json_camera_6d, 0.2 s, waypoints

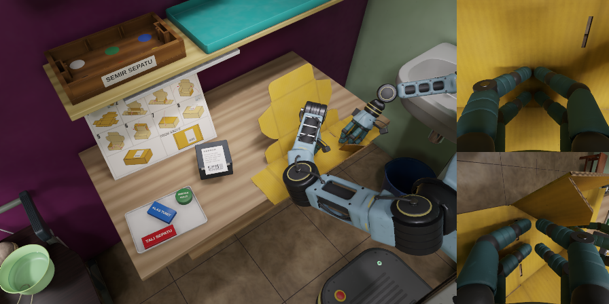R 441 -34 1279, -51 78 36, -64 -7 -76, 4, tips 19 -9 131, 19 11 131, -19 10 131, -19 -9 131. L 284 10 1267, 4 61 79, -82 47 -32, 2, tips 19 9 131, 19 -10 131, -19 -9 131, -19 10 131. Base. Camera 1786, -5 -62 -78
{"right": {"position": [0.441, -0.034, 1.279], "rotation": [0.568, 0.623, -0.537, -0.644, -0.070, -0.762], "gripper": 0.004, "thumb": [0.019, -0.009, 0.131], "index": [0.019, 0.011, 0.131], "middle": [-0.019, 0.010, 0.131], "ring": [-0.019, -0.009, 0.131]}, "left": {"position": [0.284, 0.010, 1.267], "rotation": [0.569, 0.638, -0.519, -0.821, 0.472, -0.320], "gripper": 0.002, "thumb": [0.019, 0.009, 0.131], "index": [0.019, -0.010, 0.131], "middle": [-0.019, -0.009, 0.131], "ring": [-0.019, 0.010, 0.131]}, "base": [0.000, 0.000, 0.000]}

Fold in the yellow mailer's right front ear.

{"right": {"position": [0.474, -0.057, 1.296], "rotation": [0.568, 0.621, -0.540, -0.647, -0.069, -0.760], "gripper": 0.003, "thumb": [0.019, -0.009, 0.131], "index": [0.019, 0.009, 0.131], "middle": [-0.019, 0.010, 0.131], "ring": [-0.019, -0.010, 0.131]}, "left": {"position": [0.285, 0.018, 1.277], "rotation": [0.573, 0.657, -0.491, -0.820, 0.474, -0.322], "gripper": 0.018, "thumb": [0.018, 0.015, 0.134], "index": [0.019, -0.017, 0.134], "middle": [-0.019, -0.010, 0.132], "ring": [-0.019, 0.010, 0.132]}, "base": [0.000, 0.000, -0.001]}
